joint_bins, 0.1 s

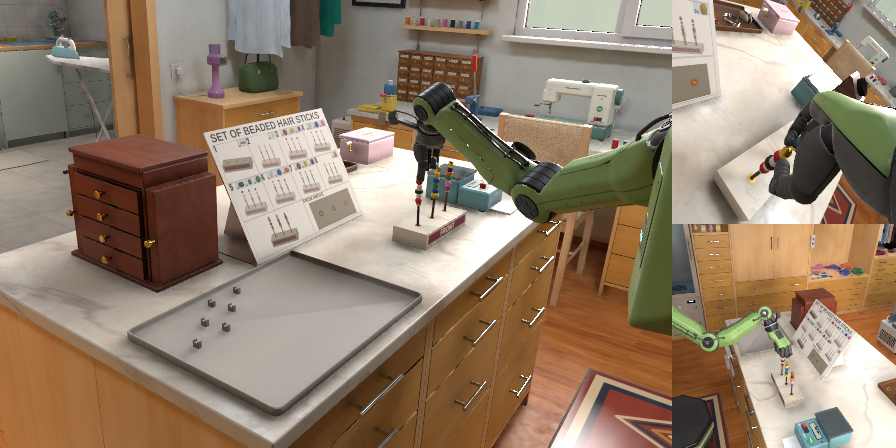R joints 46 42 71 -100 49, 558 -571 155, 0 0 -100, 25 -97 0, 10, tips 17 29 106, 18 65 108, 6 43 74, -10 40 66. Torso joints 711. Base. Camera 193 725 551, 38 -85 -36, -91 -42 4

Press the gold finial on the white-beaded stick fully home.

128 128 128 128 128 8 128 130 128 128 126 128 128 128 128 128 128 128 128 128 128 128
